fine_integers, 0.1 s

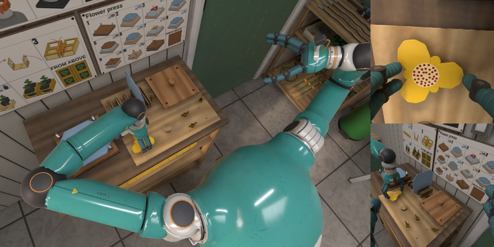R 317 -218 390, 66 67 -34, 74 -65 15, 126, tips 0 -75 146, 12 74 147, -12 74 147. L 421 185 39, 0 -1 -100, 100 0 0, 76, tips 0 47 146, 12 -46 147, -12 -46 147. Base. Camera 83 292 892, 32 -31 -89, -54 -84 10
31708,-21761,39037,-20568,-10638,-15484,12610,0,-7489,14558,1151,7363,14674,-1151,7363,14674,42117,18520,3869,22155,22129,-151,7564,0,4693,14568,1152,-4555,14671,-1151,-4607,14650,0,0,0

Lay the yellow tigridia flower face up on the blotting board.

31708,-21754,39034,-20569,-10640,-15483,12610,0,-7487,14560,1151,7360,14675,-1152,7360,14675,42141,18492,3879,22148,22129,-138,7618,0,4719,14568,1151,-4585,14672,-1152,-4647,14711,-21,13,1
